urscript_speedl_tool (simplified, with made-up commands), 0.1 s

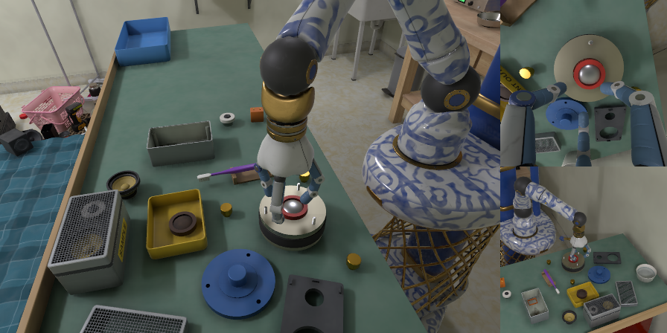R 43 434 409, 0 100 -2, 67 -2 -74, 59, tips 0 -38 146, 32 19 146, -32 19 147. Base. Camera 1413, -3 65 76, 100 4 0

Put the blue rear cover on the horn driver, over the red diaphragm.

speedl(in_tool([-0.212, 0.035, 0.001, -0.02, 0.03, 0.04]), a=5)
rq_move(145)
set_thumb([0.000, 0.000, 0.000])
set_index([0.000, 0.000, 0.000])
set_middle([-0.009, 0.004, 0.000])
set_base([0.000, 0.000, 0.00])
